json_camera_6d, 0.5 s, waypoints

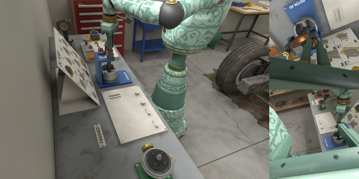R -17 -577 966, 22 88 -42, -95 9 -31, 110. L -121 -221 863, -8 77 63, -25 60 -76, 13. Base. Camera 612, 8 -77 -63
{"right": {"position": [-0.017, -0.577, 0.966], "rotation": [0.238, -0.471, -0.849, -0.946, 0.087, -0.314], "gripper": 0.110}, "left": {"position": [-0.121, -0.221, 0.863], "rotation": [0.964, 0.217, -0.151, -0.253, 0.595, -0.763], "gripper": 0.013}, "base": [0.000, 0.000, 0.000]}

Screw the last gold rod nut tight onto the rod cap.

{"right": {"position": [-0.017, -0.577, 0.966], "rotation": [0.238, -0.471, -0.849, -0.946, 0.087, -0.314], "gripper": 0.110}, "left": {"position": [-0.121, -0.221, 0.863], "rotation": [0.246, 0.625, -0.741, -0.966, 0.098, -0.238], "gripper": 0.000}, "base": [0.000, 0.000, 0.000]}
